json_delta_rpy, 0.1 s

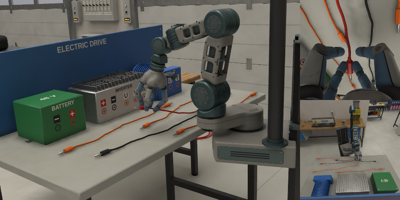R 451 52 959, 28 4 -96, -9 100 1, 30, tips 0 -30 158, 31 0 157, 0 19 157, -20 0 157. Base. Camera -110 1549 1431, 33 -90 -27, -94 -33 -6

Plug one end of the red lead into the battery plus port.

{"arm": {"position": {"x": 7.6, "y": 8.0, "z": 1.9}, "rotation": {"roll": 1.6, "pitch": 0.1, "yaw": -3.7}, "grip": 0.09}}
